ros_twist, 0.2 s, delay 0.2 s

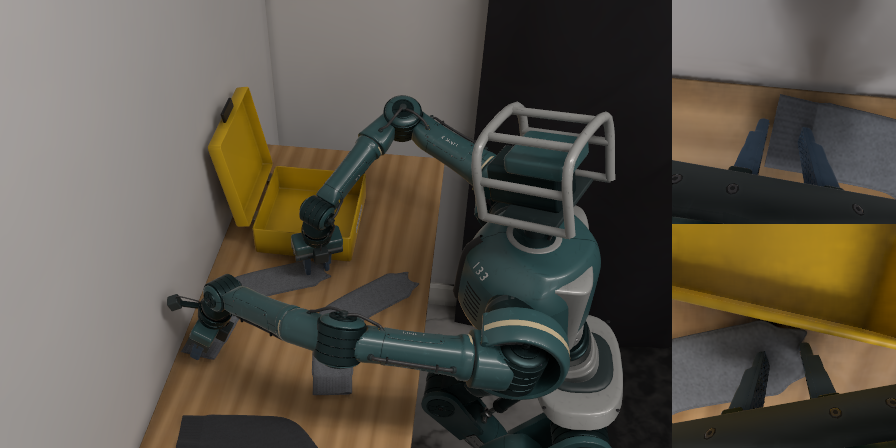R 489 -165 18, 8 -17 -98, -91 -43 0, 34. L 694 109 21, 38 -5 -92, -14 -99 0, 34. Base. Camera 183 1123 1355, 14 -73 -67, -99 -17 -3

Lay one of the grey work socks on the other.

right_twist: {linear: {x: 0.002, y: -0.003, z: -0.014}, angular: {x: 0.01, y: 0.01, z: 0.00}}
right_gripper: {position: 0.034}
left_twist: {linear: {x: 0.009, y: 0.000, z: -0.019}, angular: {x: 0.00, y: 0.00, z: 0.00}}
left_gripper: {position: 0.034}
cmd_vel: {linear: {x: 0.000, y: 0.000}, angular: {z: 0.00}}
